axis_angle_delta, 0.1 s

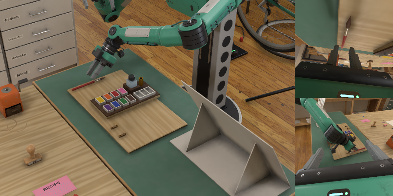R 528 -126 1075, 42 86 -31, 91 -37 19, 110. L 696 24 859, 69 -6 -72, 10 99 1, 27. Camera 1593 1439 1975, -52 -61 -60, -76 65 0

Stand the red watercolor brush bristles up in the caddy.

right position: 0.0 0.0 0.0; rotation: -0.25 -0.97 0.01 0.1
left position: 0.1 -0.2 -0.2; rotation: -0.25 -0.90 0.37 1.2
